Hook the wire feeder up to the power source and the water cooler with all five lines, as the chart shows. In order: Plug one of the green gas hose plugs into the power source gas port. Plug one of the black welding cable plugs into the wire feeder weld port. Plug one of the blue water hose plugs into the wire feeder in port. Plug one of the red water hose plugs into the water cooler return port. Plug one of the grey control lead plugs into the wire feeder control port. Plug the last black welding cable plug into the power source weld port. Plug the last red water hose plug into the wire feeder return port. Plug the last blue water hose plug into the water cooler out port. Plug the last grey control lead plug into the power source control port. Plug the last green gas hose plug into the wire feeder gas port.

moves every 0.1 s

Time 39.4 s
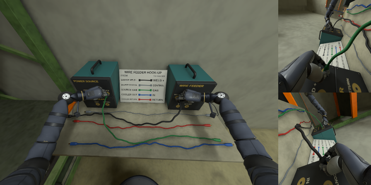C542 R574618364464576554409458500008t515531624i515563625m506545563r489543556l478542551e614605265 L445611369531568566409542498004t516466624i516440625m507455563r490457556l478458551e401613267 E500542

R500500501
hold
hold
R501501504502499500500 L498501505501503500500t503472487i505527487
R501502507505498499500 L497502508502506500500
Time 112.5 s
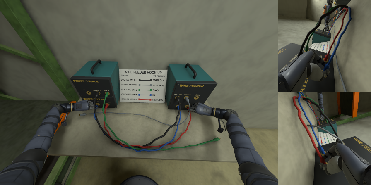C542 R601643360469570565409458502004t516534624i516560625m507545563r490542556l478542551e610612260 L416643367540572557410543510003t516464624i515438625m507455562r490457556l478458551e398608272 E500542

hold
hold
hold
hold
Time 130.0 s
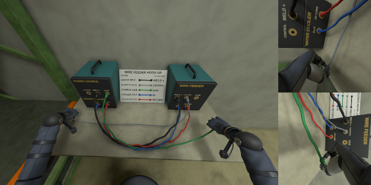C542 R621634322558575532443508582005t515532624i516558625m507545563r490542557l478541551e604617211 L384641341445582515463492408006t515469624i516441625m507455563r490458556l478459551e403622238 E500542

R496485519498486503500 L504484493500518497500
R496486517499487503500 L508482499501517497500
R497487515500487504500 L510480502502517496500
R498488513502487506500 L510480502503518496500
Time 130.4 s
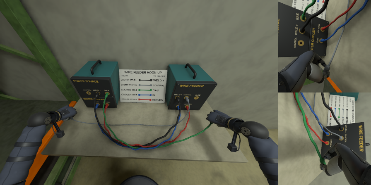C542 R619628329546578542427506568005t515532624i516558625m507545562r490542556l478541551e616610218 L388633341455584531439496421006t516469624i516441625m507455563r490458556l478459551e394616234 E500542

R498489512503487507500 L509479503503518497500e486488501
R498489512504487507500 L509480504502517497500
R499489512504487507500 L509480505503517496500
R499490512503488506500 L508481506503517495500
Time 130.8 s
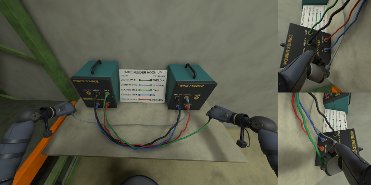C542 R617624334530579553416496555005t515532624i516558625m507545562r490542556l478541551e621606222 L392625343467584543422502438006t516469624i516441625m507455563r490458556l478459551e388610235 E500542

R498490512503488506500 L507483507504516494500
R498490512504487507500 L506484509504516493500
R498490512504487507500 L506484511505516492500
R499491512503487507500 L506484512505515491500
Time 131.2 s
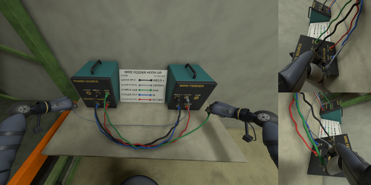C542 R616620340512578561409484537005t515532624i516558625m507545562r490542556l478541551e623604230 L396617347488583555410514459006t516469624i516441625m507455563r490458556l478459551e385607241 E500542

R498492512503488507500 L506486512505515491500
R498493513503488508500 L506488513505515491500
R497496513503488508500 L507490514504515491500
R496499514503489509500 L509494515504515491500
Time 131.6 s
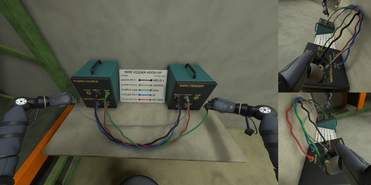C542 R614617347488574566406470517005t515532624i516558625m507545562r490542556l478541551e623604240 L401611354515578561406530485006t516469624i516441625m507455563r490458556l478459551e386606251 E500542

R496501514502490509500 L510497515504514491500
R497501512502492508500 L510499514503512492500
R497500509502494507500 L509501512502509493500
R498500506501495505500 L506501508501506495500
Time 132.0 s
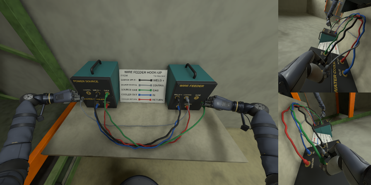C542 R612617351473570566409460506005t515532624i516558625m507545562r490542556l478541551e620605250 L405611359533573560409541501006t516469624i516441625m507455563r490458556l478459551e389605263 E500542

R499500503 L504500504500504498500
hold
hold
L499500499500500500500
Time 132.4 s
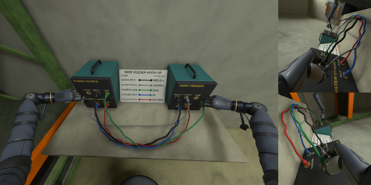C542 R611617352471570565409458504005t515532624i516558625m507545562r490542556l478541551e620604252 L406611360537572559410542504006t516469624i516441625m507455563r490458556l478459551e390605265 E500542

R500500500
Lt502470488r500499500
L500499500
hold
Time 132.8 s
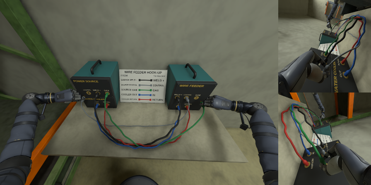C542 R611617352471570565409458504005t515532624i516558625m507545562r490542556l478541551e620604252 L406611360537572559410542505006t516469624i516441625m507455563r490458556l478459551e390605265 E500542

hold
hold
hold
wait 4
R499500503499499501500 L501500504498501500500
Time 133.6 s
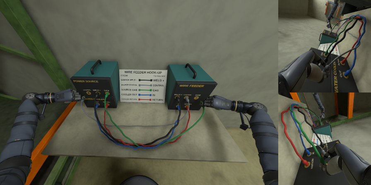C542 R611617353470570565409458504005t515532624i516558625m507545562r490542556l478541551e620605252 L406611361537572559410542504006t516469624i516441625m507455563r490457556l478459551e390605265 E500542

R498500507498498501500 L502500508497502500500
R497500513497497500500 L505500513495503500500
R496500517496496500500 L506500517493503500500
R497500514496497501500 L505499515494503500500
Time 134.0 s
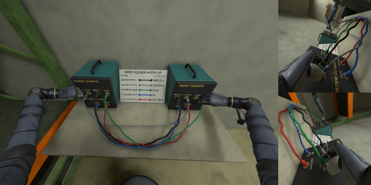C542 R609617358467573560410457501005t515532624i516558625m507545562r490542556l478541551e619602260 L408611366539576551410543505006t515469624i516441625m507455563r490457556l478459551e392601273 E500542

R498500509497498500500 L503499509496502501500
R499499504 L502498503
hold
R500499499
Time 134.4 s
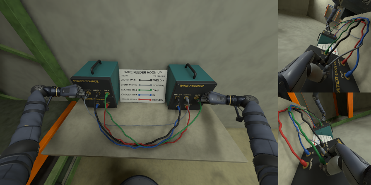C542 R609618360466574559409458501005t515532624i516558625m507545562r490542556l478541551e619601264 L409611368539578549409542505006t515469624i516440625m507455563r490457556l478459551e392598277 E500542

hold
hold
hold
hold
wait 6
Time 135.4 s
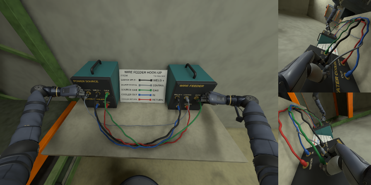C542 R609618360466574559409458501005t515532624i516558625m507545562r490542556l478541551e619601264 L409611368539578549409542505006t515469624i516440625m507455563r490457556l478459551e392599277 E500542

hold
hold
hold
hold
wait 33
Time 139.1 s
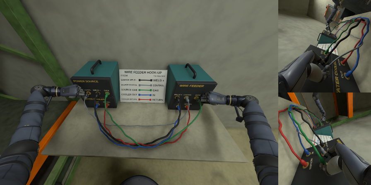C542 R609618360466574559409458501005t515532624i516558625m507545562r490542556l478541551e619601264 L409611368539578549409542505006t515469624i516440625m507455563r490457556l478459551e392599277 E500542

hold
hold
hold
hold
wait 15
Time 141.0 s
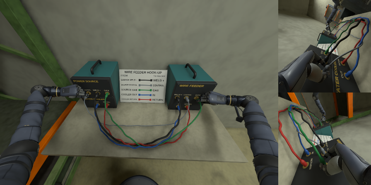C542 R609618360466574559409458501005t515532624i516558625m507545562r490542556l478541551e619601264 L409611368539578549409542505006t515469624i516440625m507455563r490457556l478459551e392599277 E500542

hold
hold
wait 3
Lt504470488
hold
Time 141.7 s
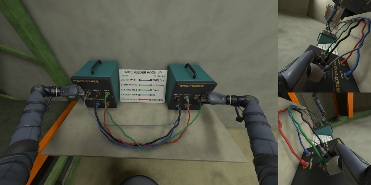C542 R609618360466574559409458501005t515532624i516558625m507545562r490542556l478541551e619601264 L409611368539578549409542505006t515469624i516440625m507455563r490457556l478459551e392599277 E500542

hold
hold
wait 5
L500500501499499500500
R500500501501500501500 L500500502498499500500
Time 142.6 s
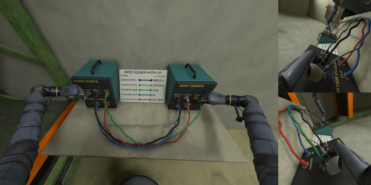C542 R609618360466574559409458501005t515532624i516558625m507545562r490542556l478541551e619601264 L409611368539578549409542504006t515469624i516440625m507455563r490457556l478459551e392599277 E500542

R500500504 L500500504499499500500
R500500506 L500500506499499500500
R500500506 L500500507
R500500505 L500500505
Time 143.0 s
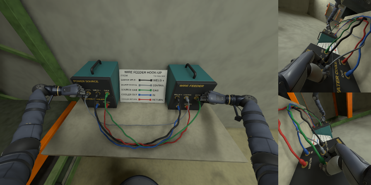C542 R609618362466573559410457501005t517532624i516558625m507545562r490542556l478541551e618600266 L409611370538579548409542502006t515468624i516440625m507455563r490457556l478459551e393597280 E500542

hold
Rt500530487r500501499 L499500503
hold
hold
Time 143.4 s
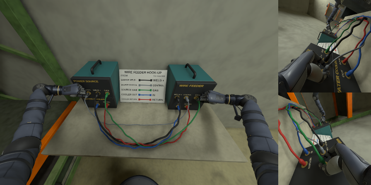C542 R609617362466573559410457501005t518532624i516558625m507545562r490543556l478541551e618600267 L409611371538579548409542502006t516468624i516440625m507455563r490457556l478459551e393597280 E500542

hold
Rt498529488
hold
hold
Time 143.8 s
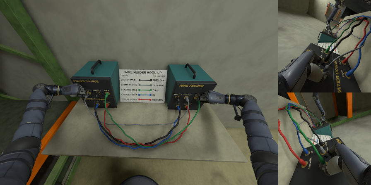C542 R609617362466573559410457501005t518531624i516558625m507545562r490543556l478541551e618600267 L409611371538579548409542502006t516468624i516440625m507455563r490457556l478459551e393597280 E500542

hold
hold
hold
hold
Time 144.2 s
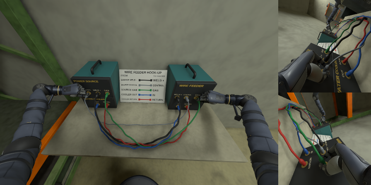C542 R609617362466573559410457501005t517532624i516558625m507545562r490543556l478541551e618600267 L409611371538579548409542503006t516468624i516440625m507455563r490457556l478459551e393597280 E500542

hold
hold
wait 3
Rt498529488
hold
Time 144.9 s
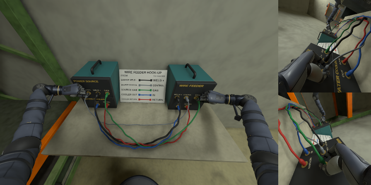C542 R609618362466573559410457501005t517531624i516558625m507545562r490543556l478541551e618600267 L409611371538579548409542503006t516468624i516440625m507455563r490457556l478459551e393597280 E500542

hold
hold
hold
hold
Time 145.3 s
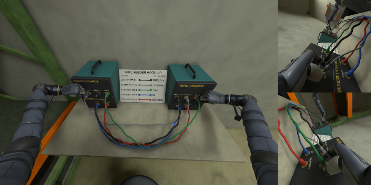C542 R609618362466573559410457501005t516531624i516558625m507545562r490543556l478541551e618600267 L409611371538579548409542502006t516468624i516440625m507455563r490457556l478459551e393597280 E500542

hold
hold
hold
hold
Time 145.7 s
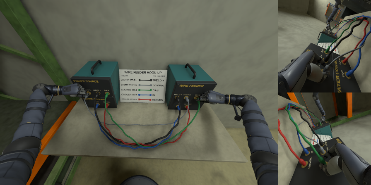C542 R609618362466573559410457501005t516531624i516558625m507545562r490543556l478541551e618600267 L409611371538579548409542502006t516468624i516440625m507455563r490457556l478459551e393597280 E500542

hold
hold
hold
hold
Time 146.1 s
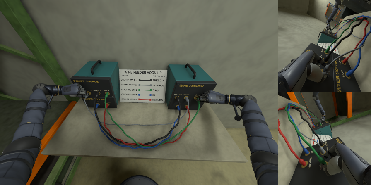C542 R609618362466573559410457501004t515532624i516557625m507545562r490543556l478541551e618600267 L409611371538579548409542502006t516468624i516440625m507455563r490457556l478459551e393597280 E500542

hold
hold
R500500503
hold
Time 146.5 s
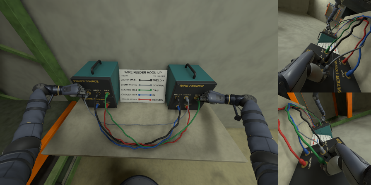C542 R609618362466573559410457501003t514533623i516556625m507545562r490543556l478541551e618600267 L409611371538579548409542503006t516468624i516440625m507455563r490457556l478459551e393597280 E500542

hold
hold
hold
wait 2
R499500498 L499501506503500500500t502470487i506530485
